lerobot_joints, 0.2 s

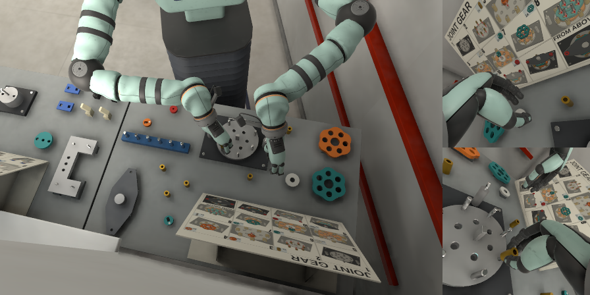R joints 70 38 -71 102 59 -73 77, 510 -5 58, 5 1 -100, 87 50 5, 8, tips 13 29 104, 21 50 105, 5 49 105. L joints 86 45 -82 88 77 -83 105, 603 121 111, -1 0 -100, -98 -18 1, 24, tips 13 -21 105, 20 -58 105, 5 -57 105. Torso joints 269. Base. Camera 851 -31 924, -36 2 -93, 14 99 -3
{"right_j1.pos": 70.4, "right_j2.pos": 37.6, "right_j3.pos": -71.4, "right_j4.pos": 102.1, "right_j5.pos": 59.5, "right_j6.pos": -73.0, "right_j7.pos": 76.9, "right_grip.pos": 10, "right_thumb_x.pos": 12.6, "right_thumb_y.pos": 29.1, "right_thumb_z.pos": 104.1, "right_index_x.pos": 20.6, "right_index_y.pos": 49.8, "right_index_z.pos": 105.3, "right_middle_x.pos": 5.0, "right_middle_y.pos": 49.3, "right_middle_z.pos": 105.4, "left_j1.pos": 86.4, "left_j2.pos": 44.8, "left_j3.pos": -81.6, "left_j4.pos": 88.3, "left_j5.pos": 76.8, "left_j6.pos": -82.7, "left_j7.pos": 105.3, "left_grip.pos": 30, "left_thumb_x.pos": 12.7, "left_thumb_y.pos": -20.6, "left_thumb_z.pos": 104.6, "left_index_x.pos": 20.1, "left_index_y.pos": -57.9, "left_index_z.pos": 105.2, "left_middle_x.pos": 5.5, "left_middle_y.pos": -57.4, "left_middle_z.pos": 105.3, "t1.pos": 268.8, "forward.pos": 0.0, "left.pos": 0.0, "turn_left.pos": 0.0}

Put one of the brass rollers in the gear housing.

{"right_j1.pos": 69.4, "right_j2.pos": 37.0, "right_j3.pos": -71.7, "right_j4.pos": 101.2, "right_j5.pos": 58.0, "right_j6.pos": -72.1, "right_j7.pos": 76.6, "right_grip.pos": 0, "right_thumb_x.pos": 13.2, "right_thumb_y.pos": 35.3, "right_thumb_z.pos": 102.5, "right_index_x.pos": 19.7, "right_index_y.pos": 46.1, "right_index_z.pos": 104.2, "right_middle_x.pos": 4.9, "right_middle_y.pos": 45.9, "right_middle_z.pos": 104.1, "left_j1.pos": 86.4, "left_j2.pos": 44.8, "left_j3.pos": -81.6, "left_j4.pos": 88.3, "left_j5.pos": 76.8, "left_j6.pos": -82.7, "left_j7.pos": 105.3, "left_grip.pos": 30, "left_thumb_x.pos": 12.8, "left_thumb_y.pos": -21.1, "left_thumb_z.pos": 104.7, "left_index_x.pos": 19.6, "left_index_y.pos": -58.3, "left_index_z.pos": 105.1, "left_middle_x.pos": 5.5, "left_middle_y.pos": -57.6, "left_middle_z.pos": 105.4, "t1.pos": 268.8, "forward.pos": 0.0, "left.pos": 0.0, "turn_left.pos": 0.0}
